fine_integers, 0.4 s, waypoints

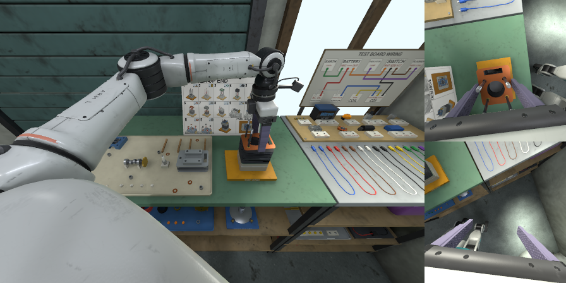R 405 -302 299, 0 0 -100, 0 -100 0, 128. L 568 129 158, 7 -10 -99, -83 -56 0, 92. Base. Head 34 42. Camera 139 47 506, 62 42 -67, 56 -83 0
40474,-30214,29866,-31408,24,8,12800,56764,12861,15821,27258,-14450,1645,9163,0,0,0,5931,7314

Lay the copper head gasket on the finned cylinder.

40479,-30231,29855,-31404,25,11,12800,56814,12812,15277,27562,-14607,721,8152,7,12,3,5929,7315
